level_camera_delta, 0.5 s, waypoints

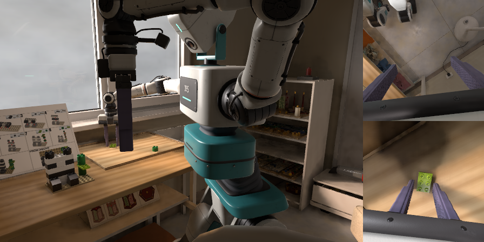R -383 442 1393, 0 100 0, 99 0 11, 44. L -120 151 538, 0 100 0, 24 0 -97, 128. Base. Camera 467, 0 22 98, 100 0 0

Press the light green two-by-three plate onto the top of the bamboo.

R500503500500501500460 B500500500
